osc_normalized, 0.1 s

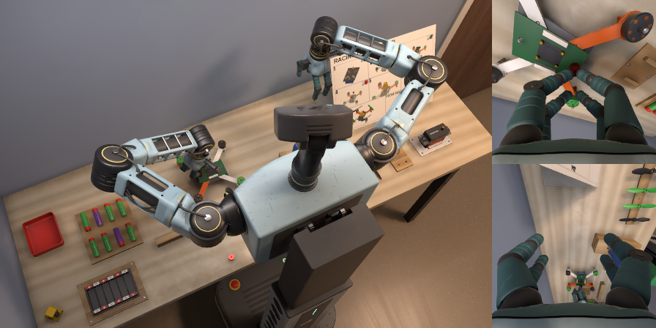R 423 -281 269, 0 0 -100, -100 1 0, 85, tips 19 -51 131, 19 50 131, -19 51 131, -19 -50 131. L 403 146 70, 15 8 -99, -45 89 0, 4, tips 19 11 131, 19 -9 131, -19 -10 131, -19 10 131. Base. Camera -325 367 1477, 42 -24 -88, -45 -89 3

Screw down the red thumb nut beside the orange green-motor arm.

[0.000, 0.000, 0.000, 0.000, 0.000, 0.000, -0.53, 0.000, 0.000, 0.000, 0.000, 0.000, 0.000, 0.000, 0.000, 0.000, 0.000, 0.000, 0.000, -0.002, 0.002, 0.004, 0.000, 0.000, 0.000, 0.84, 0.000, 0.000, 0.000, 0.000, 0.000, 0.000, 0.000, 0.000, 0.000, 0.000, 0.000, 0.000, 0.000, 0.000, 0.000]
